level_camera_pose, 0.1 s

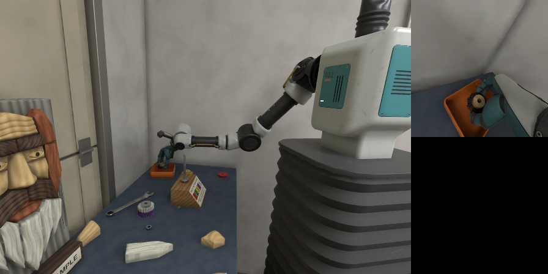R -210 386 989, -20 97 -14, -54 1 84, 49, tips 15 15 124, 23 78 126, 6 79 125, -10 42 56, -22 41 51. Base. Camera 1275, 1 23 97, 100 -4 0
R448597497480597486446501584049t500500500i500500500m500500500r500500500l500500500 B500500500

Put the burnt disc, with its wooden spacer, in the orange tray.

R448602497479597487446500584034t500509499i500497500m500495499l501500501
